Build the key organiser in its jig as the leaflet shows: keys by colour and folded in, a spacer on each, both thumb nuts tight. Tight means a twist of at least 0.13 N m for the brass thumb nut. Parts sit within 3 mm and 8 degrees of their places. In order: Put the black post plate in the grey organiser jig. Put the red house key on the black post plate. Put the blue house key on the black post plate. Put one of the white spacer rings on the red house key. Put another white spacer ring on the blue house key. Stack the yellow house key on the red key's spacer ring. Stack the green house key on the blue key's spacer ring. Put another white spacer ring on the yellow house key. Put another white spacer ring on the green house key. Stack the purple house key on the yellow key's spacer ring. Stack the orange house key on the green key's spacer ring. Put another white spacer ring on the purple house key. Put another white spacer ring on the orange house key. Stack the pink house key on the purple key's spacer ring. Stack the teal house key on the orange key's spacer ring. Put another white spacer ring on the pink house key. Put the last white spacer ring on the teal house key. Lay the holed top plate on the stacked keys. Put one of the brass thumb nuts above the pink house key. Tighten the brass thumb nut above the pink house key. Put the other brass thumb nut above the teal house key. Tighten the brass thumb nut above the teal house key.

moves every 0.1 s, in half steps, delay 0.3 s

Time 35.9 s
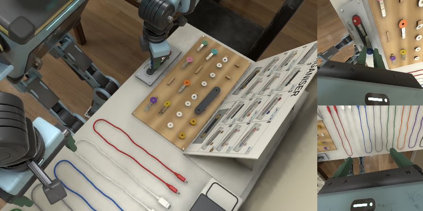C562 R457637286501600499445500416110e389616271 L506690388501600500542500409020e547634453

hold
L492508494502504500500
L486514487502508500500
L489514490500506500500
L497512495
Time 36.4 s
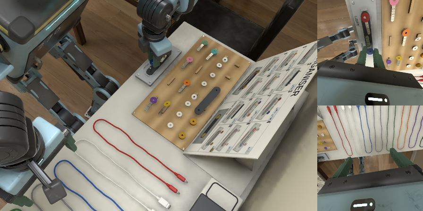C562 R457637286501600499446500416110e389616271 L505691388501600500552500415020e547635452

L500510500
L500512500
L500522500
L500532500
L500526500
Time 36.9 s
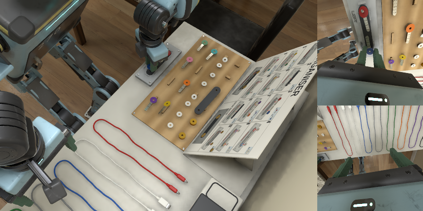C562 R457637286501600499446500416110e389616271 L504694386501600501550500413020e546637450

L500514500
L500506500
hold
hold
L500500500500500500510
